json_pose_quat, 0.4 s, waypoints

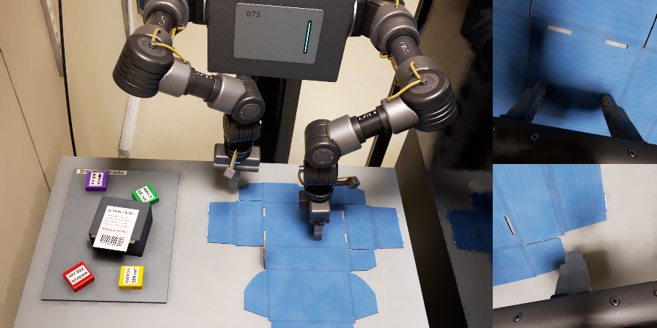R 408 -81 49, 1 -5 -100, 6 -100 5, 0. L 487 136 16, -1 10 -99, 100 6 0, 76. Base. Camera 1313 -53 1191, -65 0 -76, -6 100 5
{"right": {"position": [0.408, -0.081, 0.049], "rotation": [0.027, 0.999, 0.031, 0.004], "gripper": 0.000}, "left": {"position": [0.487, 0.136, 0.016], "rotation": [0.037, -0.685, -0.727, -0.036], "gripper": 0.076}, "base": [0.000, 0.000, 0.000]}

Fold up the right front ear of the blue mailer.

{"right": {"position": [0.408, -0.080, 0.040], "rotation": [0.031, 0.999, 0.032, 0.002]}, "left": {"position": [0.488, 0.136, 0.008], "rotation": [0.038, -0.685, -0.726, -0.036]}}
